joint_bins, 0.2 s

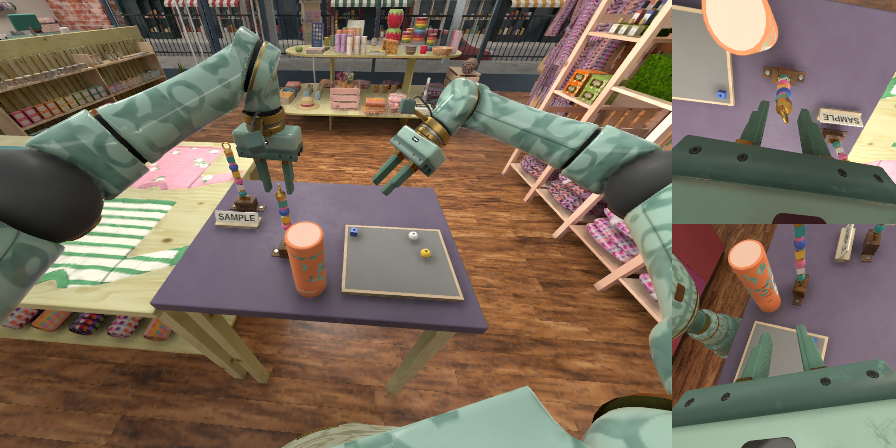R joints 90 52 -81 81 -79 95 -100, 502 -214 1184, -9 71 -70, 99 14 1, 32. L joints 96 2 -76 59 -143 131 166, 532 7 1193, 0 0 -100, 39 92 0, 38. Torso joints 430. Base. Camera 118 -19 1471, 70 -16 -70, -23 -97 0

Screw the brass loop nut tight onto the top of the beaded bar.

128 128 128 128 128 128 128 74 121 124 143 127 100 146 144 88 128 128 128 128
